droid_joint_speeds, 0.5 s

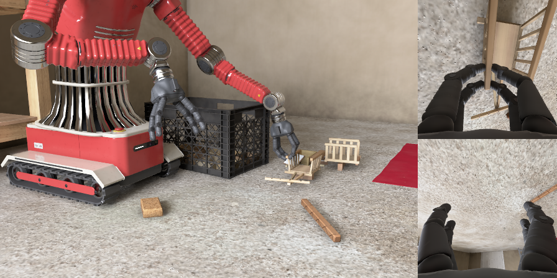R joints 63 47 -58 114 22 -84 -11, 601 -263 304, 41 -17 -90, 37 93 0, 126, tips 18 -74 147, 18 74 147, -18 74 147, -18 -74 147. L joints 63 23 -31 42 -148 48 7, 695 399 97, 28 7 -96, 96 4 28, 6, tips 19 12 146, 18 -10 146, -18 -12 146, -18 10 146. Torso joints 6. Camera 1240 -1190 511, -49 85 -20, 86 50 -1

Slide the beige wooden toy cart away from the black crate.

[0.00, 0.00, 0.00, 0.00, 0.00, 0.00, 0.00, 0.00, 0.000, 0.000, 0.000, 0.000, 0.000, 0.000, 0.000, 0.000, 0.000, 0.000, 0.000, 0.000, -0.16, 0.07, -0.47, 0.61, -0.25, 0.23, 1.02, 1.00, 0.000, 0.000, 0.000, 0.000, 0.000, 0.000, 0.000, 0.000, 0.000, 0.000, 0.000, 0.000, 0.000]
